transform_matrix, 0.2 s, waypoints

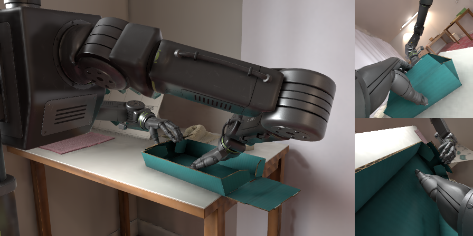R 420 -224 727, 11 2 -99, 26 97 5, 25, tips 46 87 62, 22 120 82, 4 129 86, -15 122 82, -33 103 71. L 461 -46 794, -14 -58 -80, 18 78 -60, 75, tips 13 3 105, 18 -86 105, 3 -84 105, -10 -82 102, -23 -80 90. Base. Camera -332 -597 1082, 82 53 -20, 54 -84 -1
right matrix: -0.960 0.257 0.109 0.420 0.261 0.965 0.021 -0.224 -0.099 0.048 -0.994 0.727; gripper: 0.025; thumb: 0.046 0.087 0.062; index: 0.022 0.120 0.082; middle: 0.004 0.129 0.086; ring: -0.015 0.122 0.082; little: -0.033 0.103 0.071
left matrix: -0.974 0.179 -0.138 0.461 0.226 0.780 -0.583 -0.046 0.003 -0.599 -0.801 0.794; gripper: 0.075; thumb: 0.013 0.003 0.105; index: 0.018 -0.086 0.105; middle: 0.003 -0.084 0.105; ring: -0.010 -0.082 0.102; little: -0.023 -0.080 0.090
base: 0.000 0.000 0.000

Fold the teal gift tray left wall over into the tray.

right matrix: -0.963 0.255 0.086 0.419 0.254 0.967 -0.025 -0.226 -0.090 -0.002 -0.996 0.719; gripper: 0.010; thumb: 0.047 0.087 0.062; index: 0.023 0.120 0.079; middle: 0.006 0.107 0.103
left matrix: -0.974 0.190 -0.122 0.461 0.226 0.825 -0.519 -0.047 0.002 -0.533 -0.846 0.790; gripper: 0.055; thumb: 0.013 -0.004 0.106; index: 0.018 -0.082 0.106; middle: 0.003 -0.081 0.106; ring: -0.010 -0.079 0.102; little: -0.023 -0.080 0.089
